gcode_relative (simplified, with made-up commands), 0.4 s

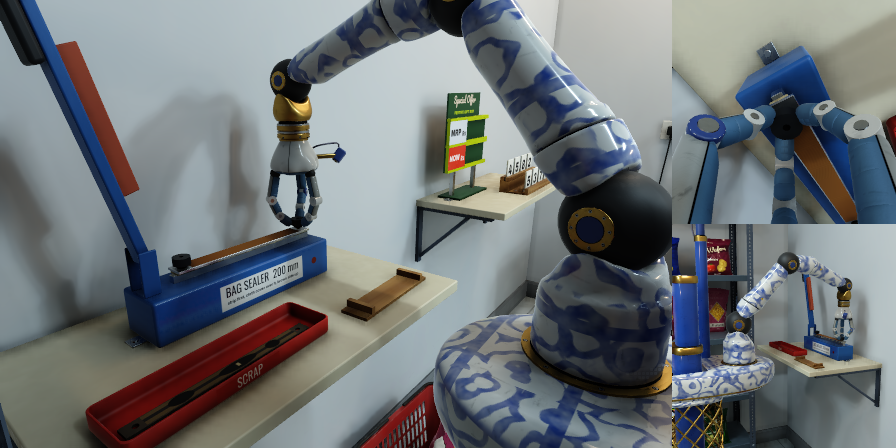R 581 -27 962, -1 0 -100, -50 86 1, 21, tips 0 -17 146, 17 10 146, -15 9 146. Base. Camera -2 558 1194, 61 -74 -29, -77 -64 -1

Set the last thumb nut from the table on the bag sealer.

G91 G1 X0.7 Y0.1 Z-0.1 A0.1 B0.3 C-46.6 S5.6
